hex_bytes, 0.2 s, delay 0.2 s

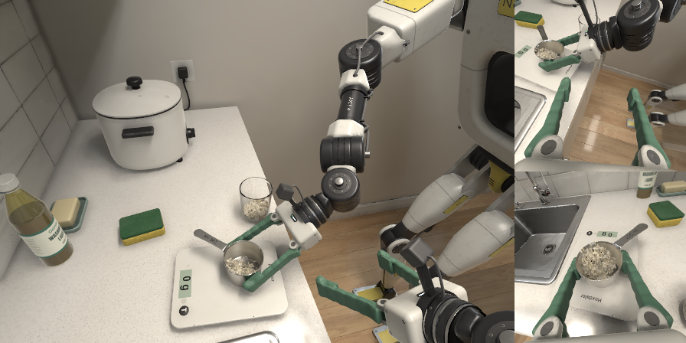R -20 515 325, -79 49 -37, -43 0 90, 76. L 179 450 269, -32 60 73, 92 0 40, 116. Camera 1471, 1 64 77, 100 -2 0

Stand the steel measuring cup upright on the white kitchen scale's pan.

8008008008008008008F1800800800800800800101
